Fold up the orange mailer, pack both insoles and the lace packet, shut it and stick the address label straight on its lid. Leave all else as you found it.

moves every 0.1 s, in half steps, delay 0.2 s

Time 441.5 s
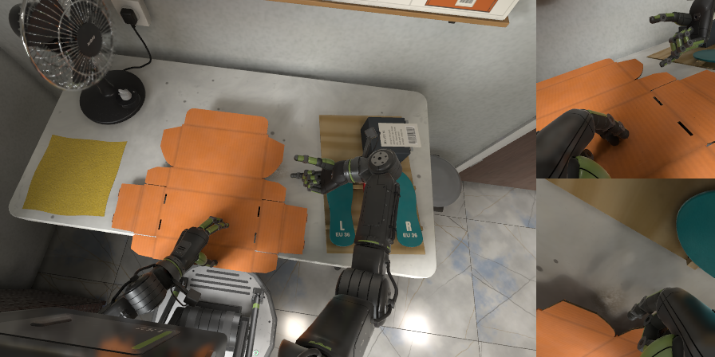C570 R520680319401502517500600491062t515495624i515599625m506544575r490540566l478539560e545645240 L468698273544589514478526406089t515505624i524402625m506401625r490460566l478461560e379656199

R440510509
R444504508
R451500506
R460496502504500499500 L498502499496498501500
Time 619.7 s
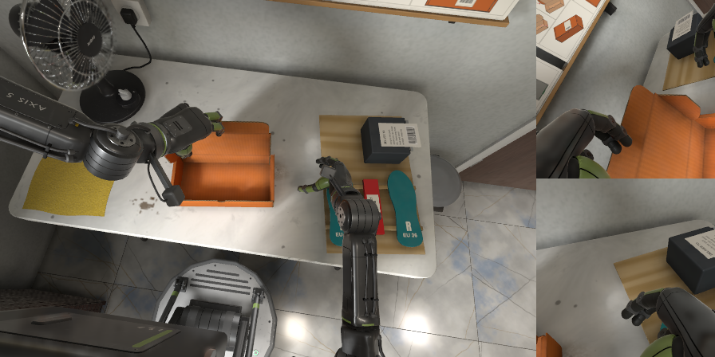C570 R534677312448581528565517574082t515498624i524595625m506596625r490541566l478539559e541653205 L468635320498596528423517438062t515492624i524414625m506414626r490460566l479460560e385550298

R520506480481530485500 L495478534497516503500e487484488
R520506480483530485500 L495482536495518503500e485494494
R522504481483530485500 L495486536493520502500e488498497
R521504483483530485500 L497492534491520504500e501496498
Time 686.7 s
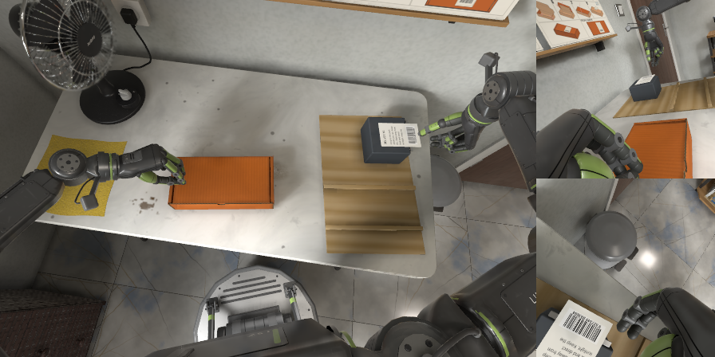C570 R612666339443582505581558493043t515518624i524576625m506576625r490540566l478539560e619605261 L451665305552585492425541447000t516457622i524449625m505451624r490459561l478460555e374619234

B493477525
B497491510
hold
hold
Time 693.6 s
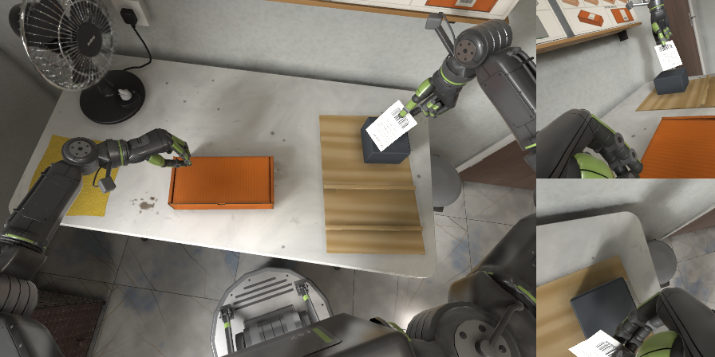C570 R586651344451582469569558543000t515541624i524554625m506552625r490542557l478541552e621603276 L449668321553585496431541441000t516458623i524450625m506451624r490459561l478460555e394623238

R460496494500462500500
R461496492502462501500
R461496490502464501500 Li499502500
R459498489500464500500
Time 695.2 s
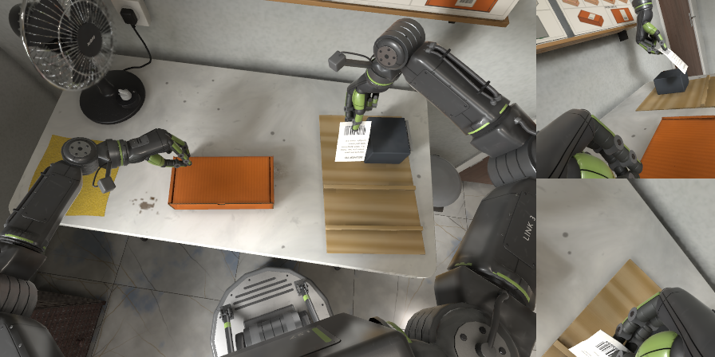C570 R554651336508582443488558581000t515541624i524554625m506552625r490542557l478541552e607605289 L449668321553585496431541441000t516458623i524450626m506451624r490459561l478460555e394623238

R464498486500464500500
R462498486500464500500
R462498486500462500500
R464498486500462500500
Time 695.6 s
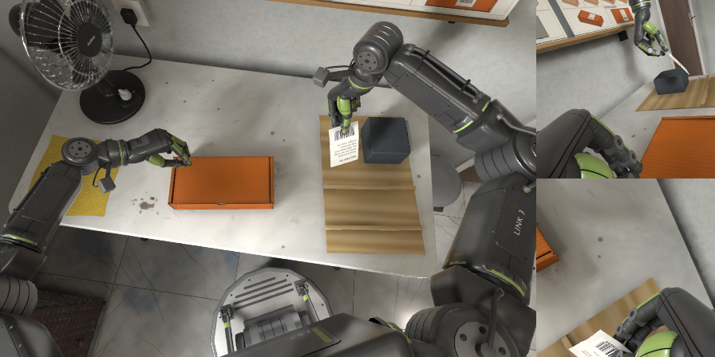C570 R547651333524582448466557574000t515541624i524554625m506552625r490542557l478541552e602606293 L449668321553585496431541441000t516458623i524450626m506451624r490459561l478460555e393623238

R465498484500462500500
R465500484500462500500
R465500484500464500500e476494514
R467500485500464500500e476498512
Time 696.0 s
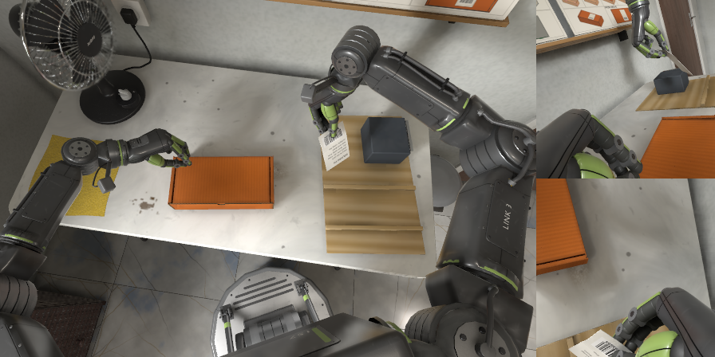C570 R539651331538582457446558561000t515541624i524554625m506552625r490542557l478541552e597606296 L449668321553585496431541441000t516458623i524450626m506451624r490459561l478460555e393623238

R466498487501462502500e474498514
R466498487501462502500e474502512
R466500487500462500500e470506513
R466500487500464500500e467500514
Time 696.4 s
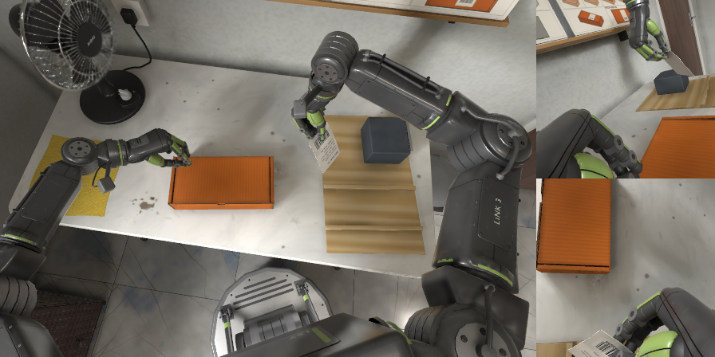C570 R532651329549582470430557543000t515541624i524554625m506552625r490542557l478541552e592606298 L449668321553585496431541441000t516458623i524450626m506451624r490459561l478460555e393623238

R469502485500464500500
R469498485502462501500
R468498487502462501500
R470498488500464500500
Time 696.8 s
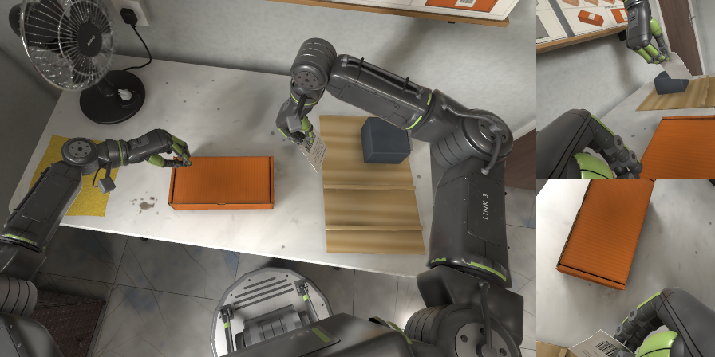C570 R525652327555582485421557521000t515541624i524554625m506552625r490542557l478541552e586606301 L449668321553585496431541441000t516458623i524450626m506451624r490459561l478460555e394623238

R469500485500464500500
R468500487500464500500
R468500487500462500500
R470500488499462502500
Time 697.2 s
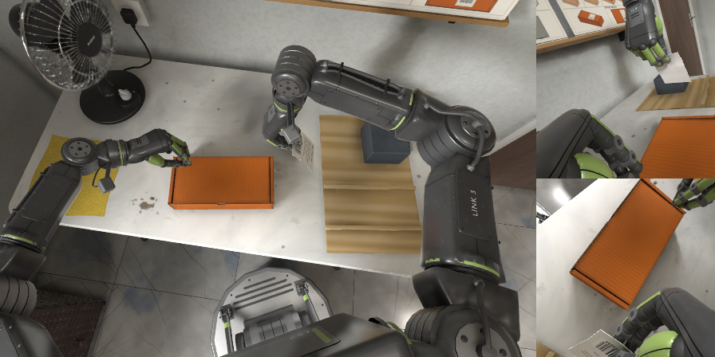C570 R518652325558582501418558498000t515541624i524554625m506552625r490542557l478541552e579607303 L449668321553585496431541441000t516458623i524450626m506451624r490459561l478460555e393623238

R470502490499464502500
R470502490502464501500
R470500488502462501500
R470500488500462500500
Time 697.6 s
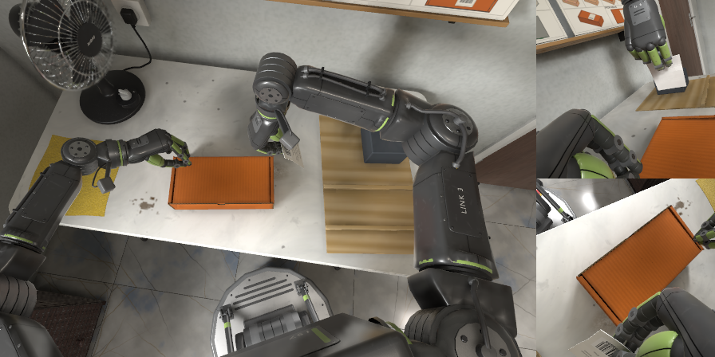C570 R511653324555582517422557475000t515541624i524554625m506552625r490542557l478541552e573607304 L449668321553585496431541441000t516458623i524450626m506451624r490459561l478460555e393623238

R472500490500466500500
R483500493500478500500
hold
Rt499507498i499497499r499501500
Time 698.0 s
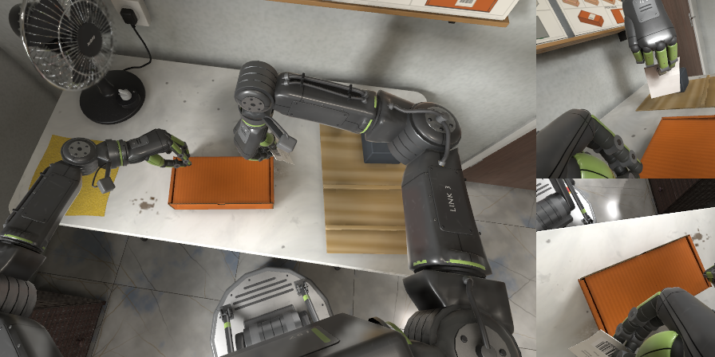C570 R505653323549582530430557457000t515541624i524554625m506552625r490542557l478541552e568607305 L449668321553585496431541441000t516458623i524450626m506451624r490459561l478460555e393623238

hold
hold
hold
R502498499
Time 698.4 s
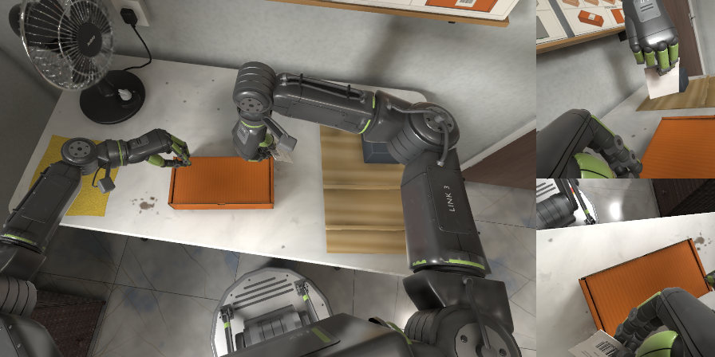C570 R505653323549582530431557457000t515541625i523554625m506552625r490542557l478541552e568607305 L449668321553585496431541441000t516458623i524450626m506451624r490459561l478460555e393623238

R504498499
hold
hold
hold
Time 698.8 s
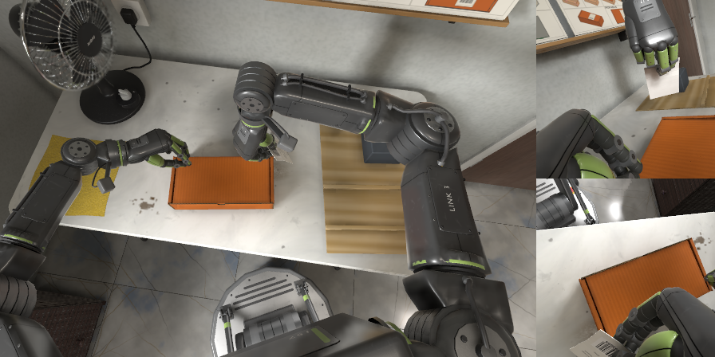C570 R505653323549582530430557457000t515541625i523554625m506552625r490542557l478541552e568607305 L449668321553585496431541441000t516458623i524450626m506451624r490459561l478460555e393623238

R489500495500484500500e487490503
R475500491502468501500e474494503
R468500489502462501500e470500502
R468502489500462500500
R468502489500462500500
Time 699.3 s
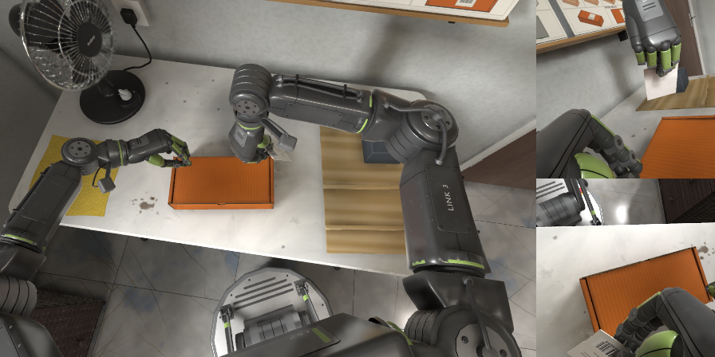C570 R501653322544582538438558447000t515541625i523554625m506552625r490542557l478541552e564607305 L449668321553585496431541441000t516458623i524450626m506451624r490459561l478460555e393623238

R470500490499462502500
R469500492499464502500
R467502491500464500500
R469502492502462501500
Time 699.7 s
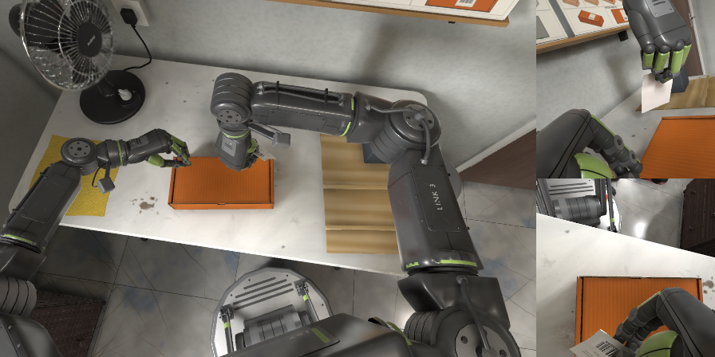C570 R493654321531582548456557431000t515541625i523554625m506552625r490542557l478541552e558607305 L449668321553585496431541441000t516458623i524450626m506451624r490459561l478460555e394623238

R469500492502462501500
R469500492500464500500
R469502492500464500500
R469502492500462500500
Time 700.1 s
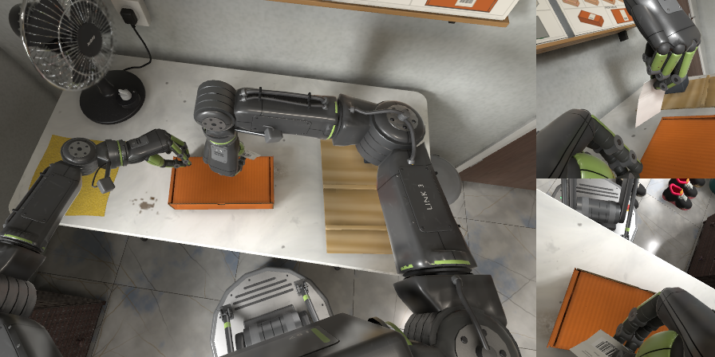C570 R485655319516582555478557421000t515541625i523554625m506552625r490542557l478541552e551607305 L449668321553585496431541441000t516458623i524450626m506451624r490459561l478460555e394623238

R471502492499464502500
R485500496501480502500
R497498497502494501500
hold
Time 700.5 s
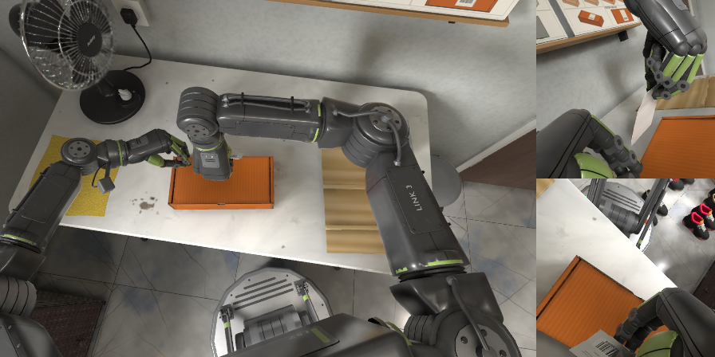C570 R477656318501582557499557418000t515541625i523554625m506552625r490542557l478541552e547607304 L449668321553585496431541441000t516458623i524450626m506451624r490459561l478460555e394623238

hold
hold
hold
R507520496499494496500 L516508502
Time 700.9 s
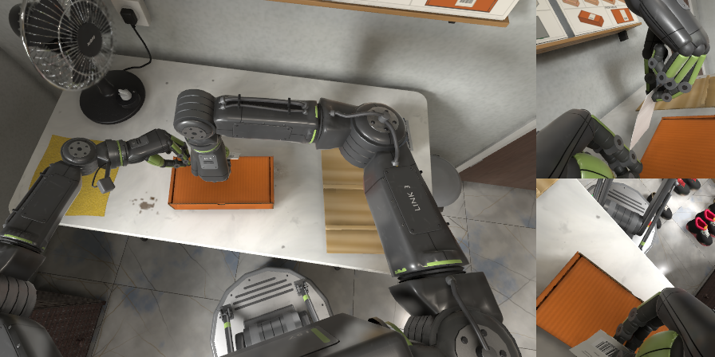C570 R477655318500582558500558418000t515541625i523554625m506552625r490542557l478541552e546607304 L449668321553585496431541441000t516458623i524450626m506451624r490459561l478460555e394623238

R511540490501486490500e492510498 L528518505500502500500
R508538492501488490500 L526518505
R505524495500492494500 L516510502
R503516495
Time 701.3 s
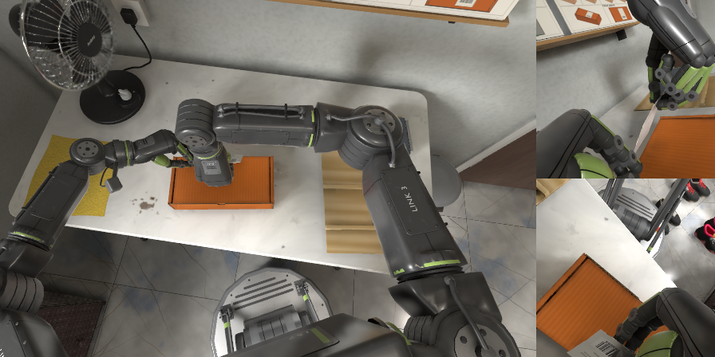C570 R478662317501582558509557419000t515541625i523554625m506552625r490542557l478541552e545609304 L453671322553584496430541441000t516458623i524450626m506451624r490459561l478460555e396625240

R503510495
R503512488
R503518480
R502524469
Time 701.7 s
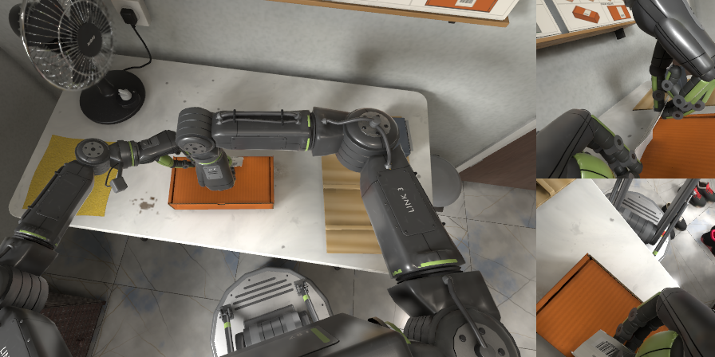C570 R479665316501582557511557419000t515541625i523554625m506552625r490542557l478541552e545611304 L454671322553584496430541441000t516458623i524450626m506451624r490459561l478460555e396625241

R503530466 L504498499
R501530471 L515506498
R502528478 L528514497
R503530482 L532514498
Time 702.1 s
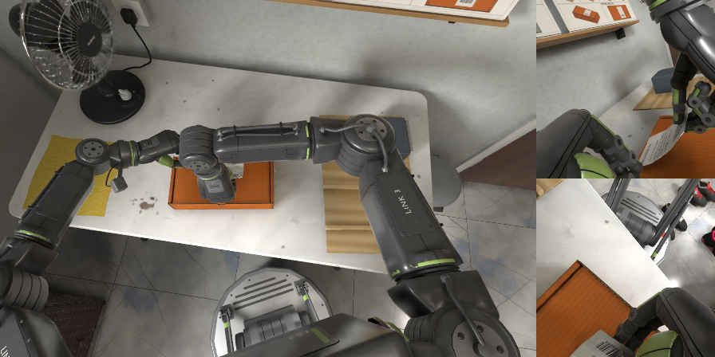C570 R479672309501582558511557419000t515541625i523554625m506552625r490542557l478541552e545615303 L455672322553584496430541441000t516458623i524450626m506451624r490459561l478460555e397626241

R504530486 L528512497
R502518492 L517506498
L507500498
hold
